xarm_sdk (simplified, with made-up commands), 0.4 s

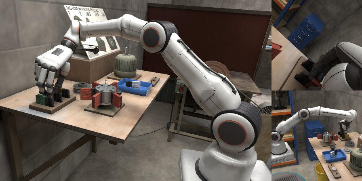R 727 -180 854, 20 9 -98, 17 98 12, 19, tips 22 46 177, 34 87 178, 9 87 178, -14 58 93, -31 55 84. Base. Camera 298 549 1185, 10 -93 -35, -99 -14 8
arm.set_servo_cartesian([727.0, -179.9, 853.7, 172.9, 10.3, 169.1])
arm.set_gripper_position(121)
arm.move_thumb(21.6, 46.3, 176.6)
arm.move_index(33.7, 87.2, 177.9)
arm.move_middle(9.4, 86.9, 177.7)
arm.move_ring(-14.0, 57.6, 93.4)
arm.move_little(-30.6, 55.4, 84.1)
base.move(0.0, 0.0, 0.0)

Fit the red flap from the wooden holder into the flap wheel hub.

arm.set_servo_cartesian([727.2, -179.9, 853.7, 173.0, 10.3, 169.1])
arm.set_gripper_position(102)
arm.move_thumb(21.6, 49.3, 176.6)
arm.move_index(33.6, 85.2, 177.8)
arm.move_middle(8.7, 84.9, 177.7)
arm.move_ring(-14.1, 57.6, 93.4)
arm.move_little(-30.3, 55.4, 83.9)
base.move(-0.2, -0.1, 0.0)
